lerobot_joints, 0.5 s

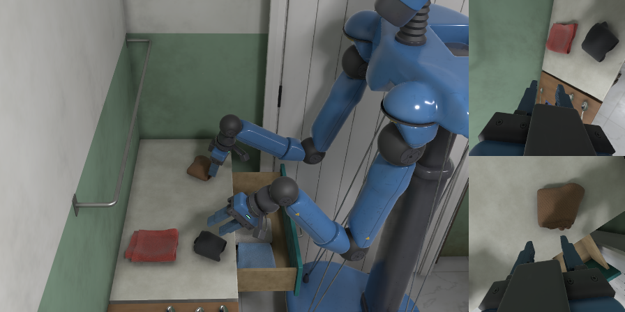R joints -5 13 108 -13 -108 23, 535 -222 859, 22 -19 -96, -41 -91 9, 54. L joints 6 4 139 10 -93 -93, 534 226 1019, 76 -9 -64, -64 0 -77, 39. Torso joints 626. Base. Camera 543 1187 2014, -4 -79 -62, -100 4 2
{"right_j1.pos": -5.0, "right_j2.pos": 12.5, "right_j3.pos": 107.8, "right_j4.pos": -12.6, "right_j5.pos": -108.1, "right_j6.pos": 23.1, "right_grip.pos": 58, "left_j1.pos": 6.2, "left_j2.pos": 4.4, "left_j3.pos": 138.6, "left_j4.pos": 9.8, "left_j5.pos": -93.4, "left_j6.pos": -93.3, "left_grip.pos": 41, "t1.pos": 626.3, "forward.pos": 0.0, "left.pos": 0.0, "turn_left.pos": 0.0}

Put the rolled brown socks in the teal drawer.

{"right_j1.pos": -3.4, "right_j2.pos": 25.9, "right_j3.pos": 87.0, "right_j4.pos": -20.1, "right_j5.pos": -107.3, "right_j6.pos": 24.7, "right_grip.pos": 59, "left_j1.pos": 6.2, "left_j2.pos": 4.4, "left_j3.pos": 138.6, "left_j4.pos": 9.9, "left_j5.pos": -93.4, "left_j6.pos": -93.3, "left_grip.pos": 41, "t1.pos": 626.3, "forward.pos": -0.1, "left.pos": 0.0, "turn_left.pos": 0.0}
